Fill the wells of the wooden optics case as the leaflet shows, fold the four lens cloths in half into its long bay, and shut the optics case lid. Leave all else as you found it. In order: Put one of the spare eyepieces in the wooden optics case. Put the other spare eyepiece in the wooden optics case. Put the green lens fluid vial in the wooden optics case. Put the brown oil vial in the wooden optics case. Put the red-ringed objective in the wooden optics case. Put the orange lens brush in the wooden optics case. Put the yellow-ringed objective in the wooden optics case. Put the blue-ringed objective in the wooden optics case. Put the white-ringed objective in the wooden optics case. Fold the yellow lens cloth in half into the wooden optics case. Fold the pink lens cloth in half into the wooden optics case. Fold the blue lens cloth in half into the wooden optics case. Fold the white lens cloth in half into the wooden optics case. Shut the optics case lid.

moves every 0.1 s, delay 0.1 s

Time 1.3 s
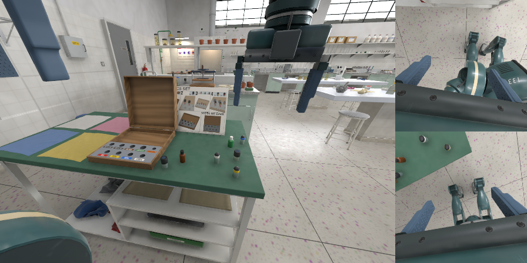C527 R535522315499600500593501462110e568483250 L448506293501600500593499463110e399487247 E522527

hold
B504500503
B516502511
B532503521
B546505531
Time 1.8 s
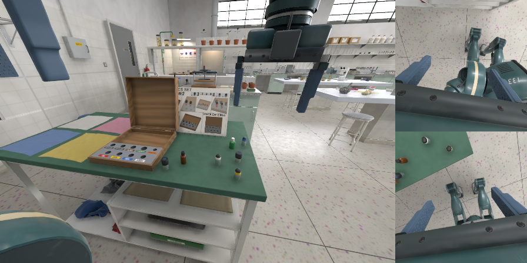C527 R535522315500600501593501462110e568483250 L448506293501600501593499463110e399487248 E522527

B555506537
B559508540
B559508540
B552506536
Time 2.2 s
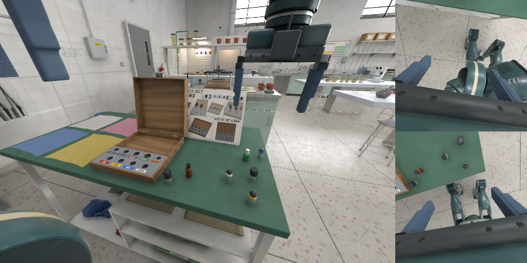C527 R535522315499600500593501462110e568483250 L448506293501600500593499463110e399487247 E522527

B541505529
B526503519
B511501508
hold
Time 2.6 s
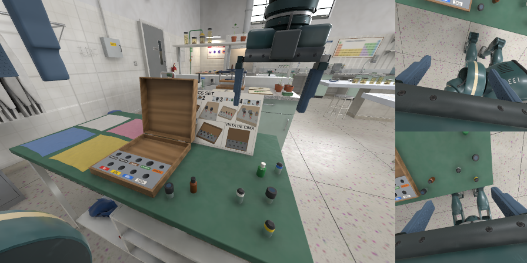C528 R535522315500600500593500462110e568483249 L448506293501600500593499463110e399487247 E522527

hold
hold
hold
hold
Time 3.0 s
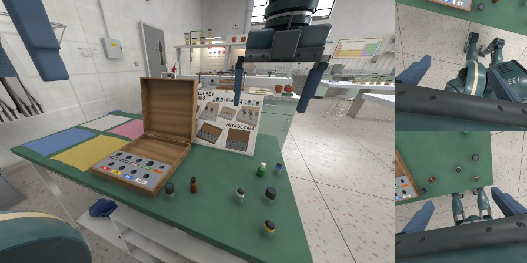C527 R535522315499600500593500462110e568483250 L448506293501600500593499463110e399487247 E522527

hold
R506501502501498498500
R512503505502495495500
R520504508503492492500
R525506511504490490500
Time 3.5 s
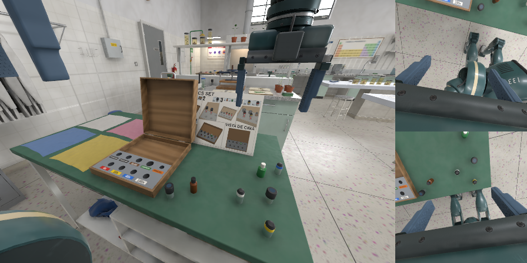C527 R538523316504600502594497466110e569483250 L448506293501600500593499463110e399487247 E522527

R528507513504489489500
R527507513505488489500
R527506513505488489500
R526506514506488490500e513503499
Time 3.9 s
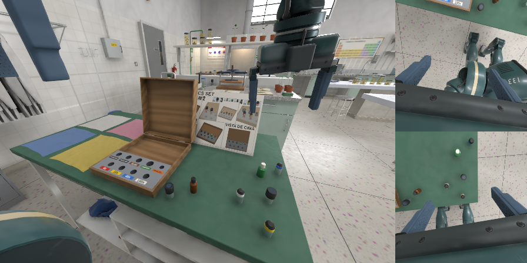C527 R549526322518598510597484481110e572484249 L448506293501600500593499463110e399487247 E522527

R526507515506488490500e515505500
R525507515506488490500e517506501
R524507515506489490500e518507501
R523507515506489490500
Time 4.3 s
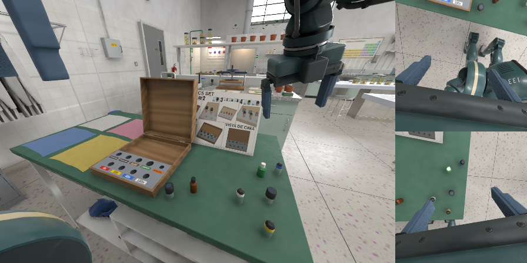C527 R560529328529593522596471496110e579486250 L448506293501600500593499463110e399487247 E522527

R523508516506488491500
R522508516506488491500
R522509517507488491500
R521508517507488491500
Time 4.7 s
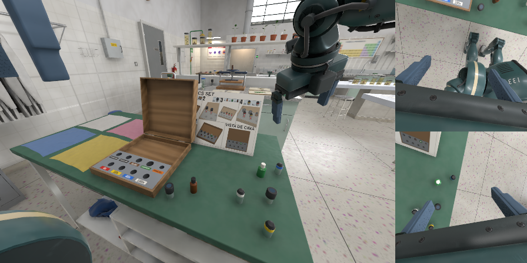C527 R569532334537586536590458509110e584488248 L448506293501600500593499463110e399487247 E522527

R520508518507487492500
R519509518507487492500
R518509519508488492500
R517509519508488493500
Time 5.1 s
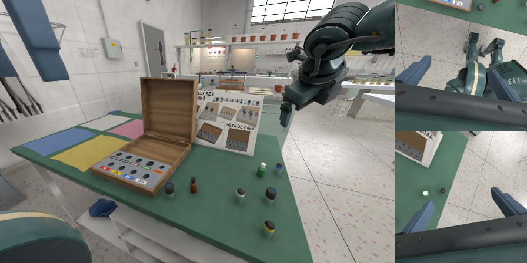C527 R578536342539577551582446520110e591491247 L448506293501600500593499463110e399487247 E522527

R516509519508487493500e513507497
R515510519507487494500e512508498
R513510520507487494500
R512510521508487494500
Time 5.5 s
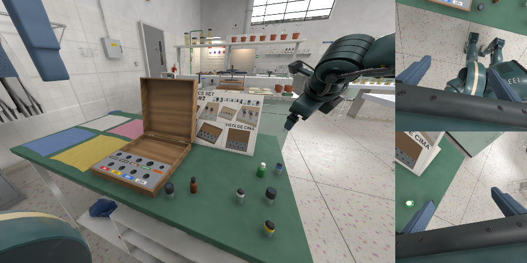C527 R584539350535567566572436527110e596494246 L448506293501600500593499463110e399487247 E522527

R511510521508487495500
R510510521508486495500
R509511522508486495500
R507511522508486495500
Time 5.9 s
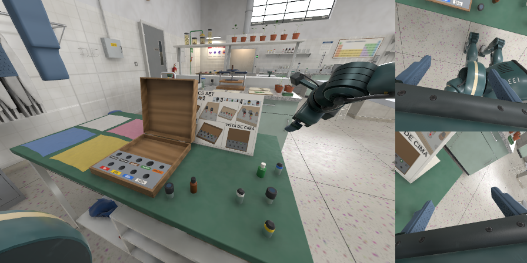C527 R589544359526556579560427532110e602500247 L448506293501600500593499463110e399487247 E522527

R506511522508486496500
R505511522508486496500e508516507
R505511522508486496500e506515509
R505512522508486497500e504515510
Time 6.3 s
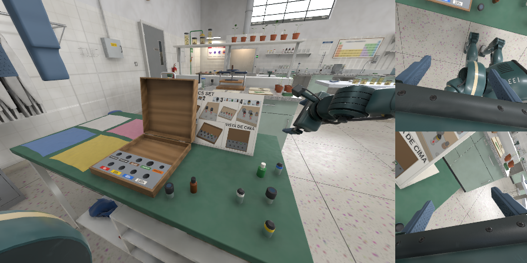C527 R591548368512545588548420535110e605507251 L448506293501600500593499463110e399487247 E522527

R505513522508486497500e504518511
R504513522508486497500e505523512
R503513522509486497500e507529513
R503513521509487497500
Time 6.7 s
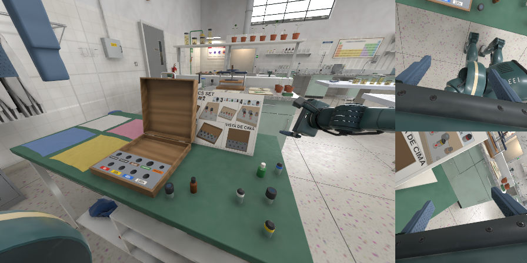C527 R593554378496534594537413533110e607516256 L448506293501600500593499463110e399487247 E522527

R503514521508487497500
R503514521508486497500
R502514521508486497500
R501514521509486497500
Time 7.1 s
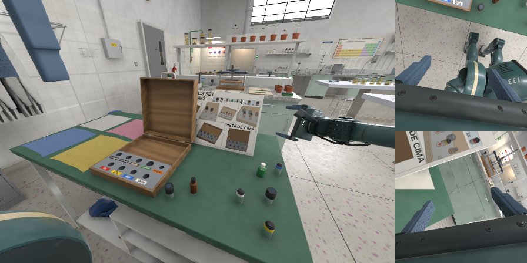C527 R595560387478524595527408529110e607531263 L448506293501600500593499463110e399487247 E522527

R501513518508488498500
R501512515506490499500
R501508511504492499500
R500504508503495499500
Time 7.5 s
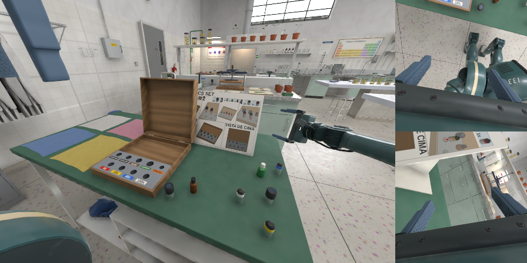C527 R595565393464516592520405525110e601542270 L448506293501600500593499463110e399487247 E522527

hold
R500500501501499500500
hold
hold
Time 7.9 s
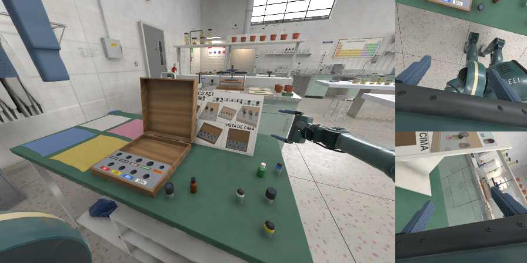C527 R595566395460514590518404523110e595547275 L448506293501600500593499463110e399487247 E522527

R501497496499504501460
R501492491497507501460
R500485485495510502460
R497483481494513502461
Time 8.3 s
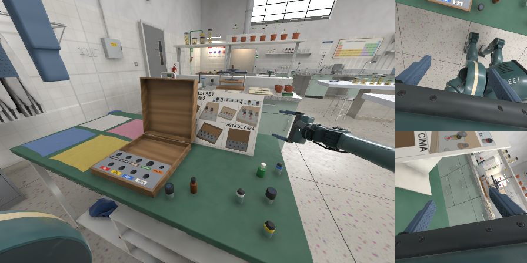C527 R595564393465516592521405524094e603540268 L448506293501600500593499463110e399487247 E522527

R497482478493514502500
R497483477492514503500
R497485478492514503500
R496487479492514503500
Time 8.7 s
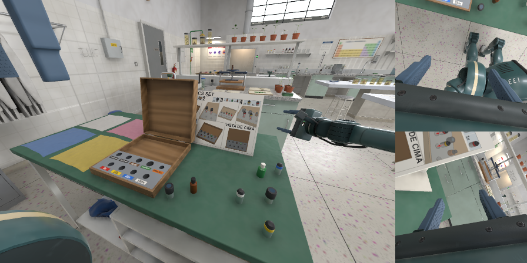C527 R594556384484524596530409528059e610525258 L448506293501600500593499463110e399487247 E522527

R496487479492514503500e489457487
R497488479492514503500
R496489479491514504500
R496492479491513504500
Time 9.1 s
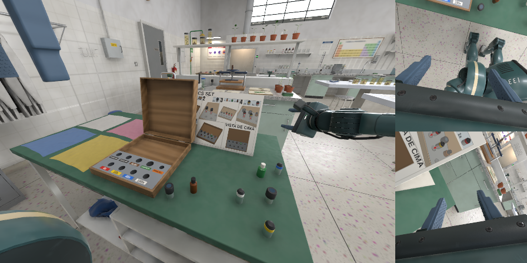C527 R593552376500533594539413531059e606512254 L448506293501600500593499463110e399487247 E522527

R496493479491513504500
R497496479491513504500e479474492
R496498480491513504500e488484493
R495502480491513504500e495492495
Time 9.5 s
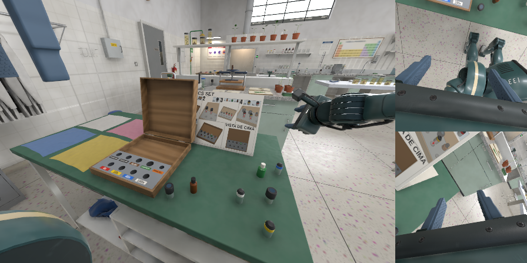C527 R591548366516547587552421533059e596496249 L448506293501600500593499463110e399487247 E522527

R494502481491513505500e499496497
R493503481491512506500e502500498
R493503482491512507500e503502500
R492503483491512507500e504505502
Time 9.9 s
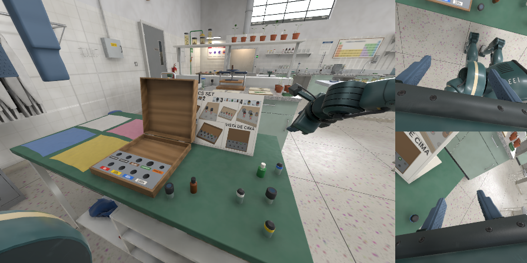C527 R588549358527559576564430532059e596496248 L448506293501600500593499463110e399487247 E522527

R492503484492512507500e504506503
R492504484492512508500e504507504
R491504485493512509500e503507505
R491504486493512509500e499503505
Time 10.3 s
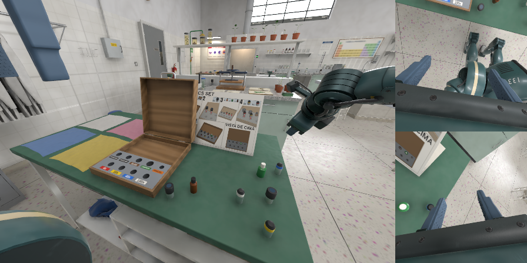C527 R585551351532571563576441528059e598498249 L448506293501600500593499463110e399487247 E522527

R490505486493512509500e495500505
R490505486493512509500
R489505486493512509500
R489505487493512509500
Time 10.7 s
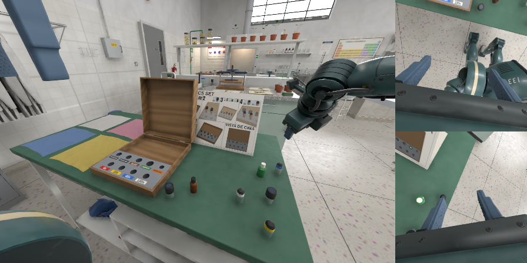C527 R581553345532581550587454519059e596498251 L448506293501600500593499463110e399487247 E522527

R488506487493512509500
R488506487493511509500
R488506486493511509500
R488507486494512509500
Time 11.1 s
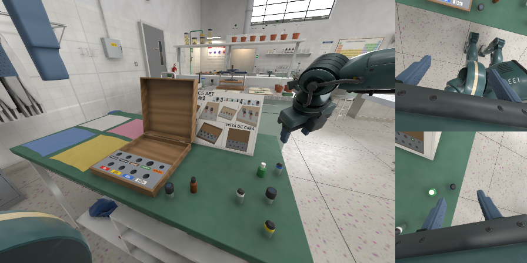C527 R576555339528589537594468507059e594498253 L448506293501600500593499463110e399487247 E522527

R487508486494512509500
R486508485493512509500
R486507485493512510500
R486508484493512510500
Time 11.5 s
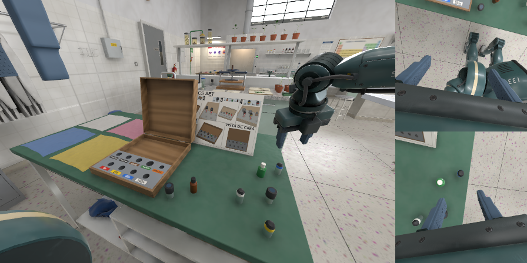C527 R570558333521595524598481493059e594499255 L448506293501600500593499463110e399487247 E522527

R486508484493511509500
R485510483493511509500e499500502
R484515482492511508500
R484520482492511508500
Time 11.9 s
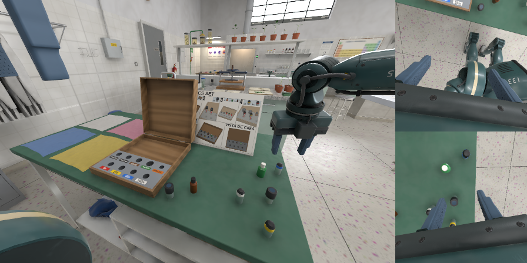C527 R564562326510599511597492478059e594500255 L448506293501600500593499463110e399487247 E522527

R486525483493510507500
R488526486495508506500
R491522489497506505500
R494515493498504503500
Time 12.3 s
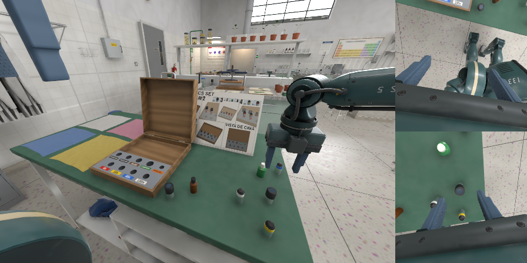C527 R558572320502600501594499466059e596503257 L448506293501600500593499463110e399487247 E522527

R497507497
hold
hold
hold
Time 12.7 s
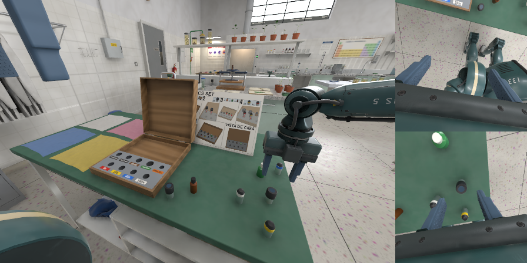C527 R557575319500600500593500463059e596504257 L448506293501600500593499463110e399487247 E522527

E494500
E478498
E451496
E421494
E391492
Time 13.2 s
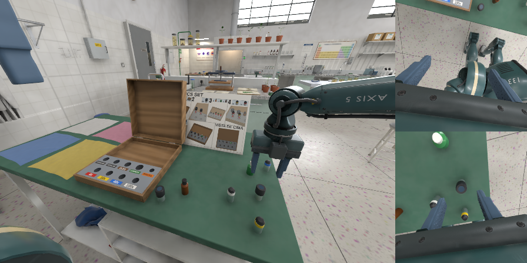C527 R541575327500600500598500478059e590504272 L438506284501600500598499478110e397488231 E513527

E366491
E346489
E333488
E329488
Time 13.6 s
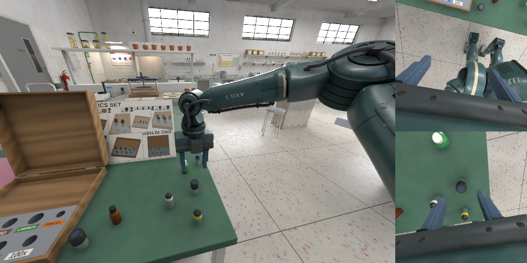C524 R476576333500600500593500538059e548505316 L415507239501600501593499537110e411489172 E478524

E332488
E342489
E359490
E383492
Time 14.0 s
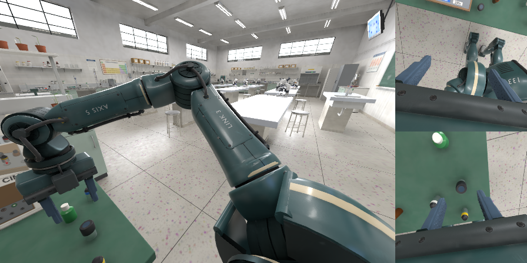C521 R413577295500600500548500588059e480506326 L425509183500600501548499587110e465490129 E439521

E411494
E443496
hold
hold
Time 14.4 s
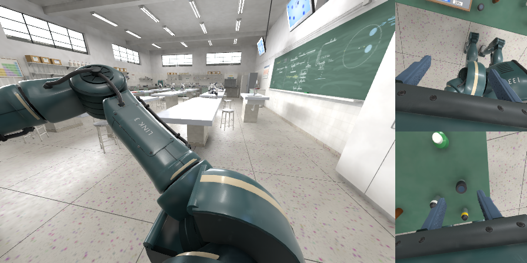C520 R396578266500600500519500598059e450507316 L442509163500600501519499598110e496490123 E421520

hold
hold
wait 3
E506500
E521501
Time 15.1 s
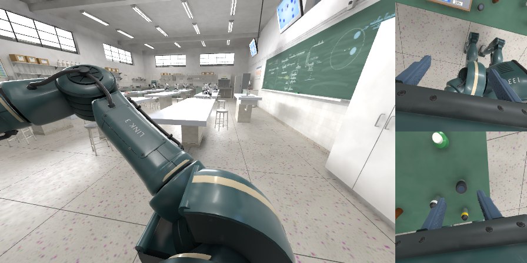C520 R396578265500600500518500598059e449507315 L442509163500600501518499598110e497490123 E421520

E542502
E566504
E590505
E613506
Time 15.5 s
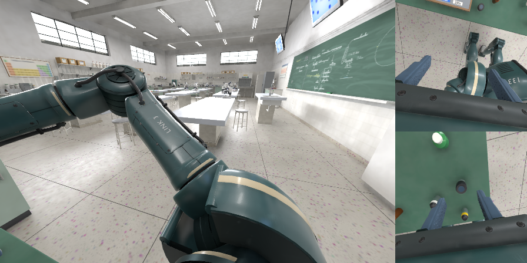C521 R407578287500600500540500592059e470507324 L429509177500600501540499592110e474490126 E434521

E634507
E653508
E667509
E678510
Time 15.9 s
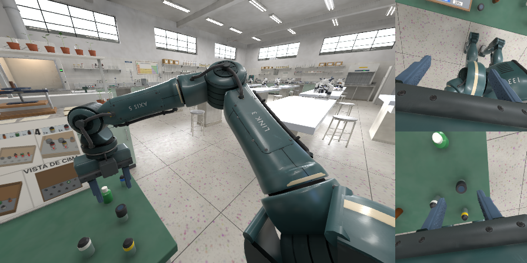C523 R458577328500600500585500553059e531506323 L414508225500600501585499553110e422489158 E468523

E685510
E688510
E687510
E683510
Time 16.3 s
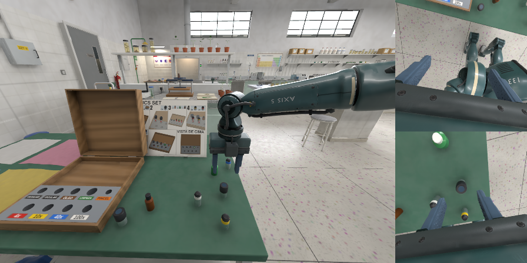C525 R543576326500600500597500477059e591505271 L438507285501600500597499477110e397488232 E513525

E674509
E662508
E646508
E628507
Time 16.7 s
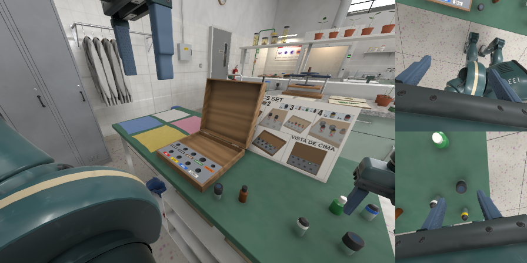C527 R598575273500600500559500419059e598504200 L491506310501600500559499419110e425487297 E554527

E606506
E582504
E557503
hold
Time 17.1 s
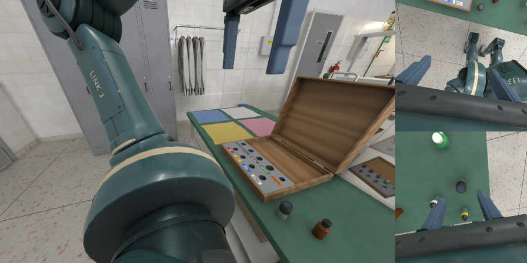C529 R608574231500600500523500403059e580503164 L524506306501600499523499403110e459487320 E577528

hold
hold
hold
hold
hold
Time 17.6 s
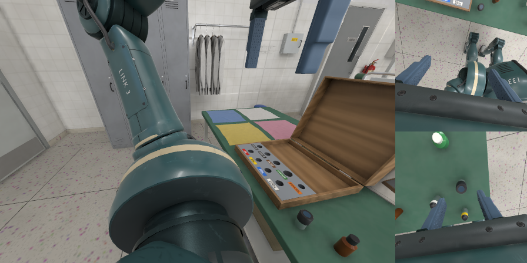C529 R608574226500600500518500402059e577503160 L528505305501600499518499402110e464487322 E580529

hold
R499505500500500501487
R498511499
R498519499e503504501
R498523500e504505502
R498525500e505508503
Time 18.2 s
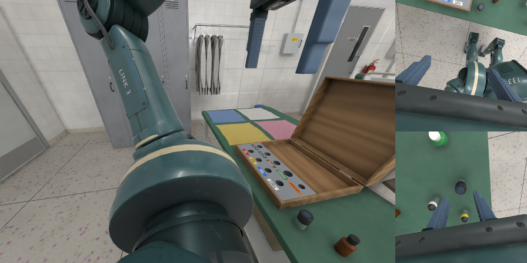C529 R608580226500600500518500402046e579505160 L528506305501600499518499402110e463487322 E580529

R499525500e506509502
R500522500e505508502
R500519500e505507502
R500514500e503506502
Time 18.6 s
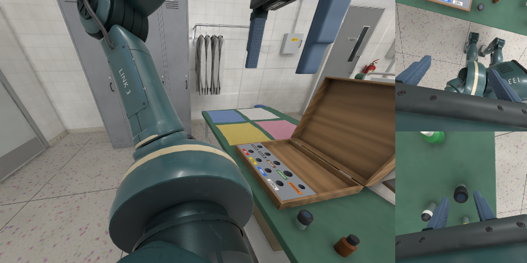C529 R607590226500600500518500402046e581509161 L528506305501600499518499402110e463487322 E580529

R500509500e502504501
R500505500e501502500
hold
hold
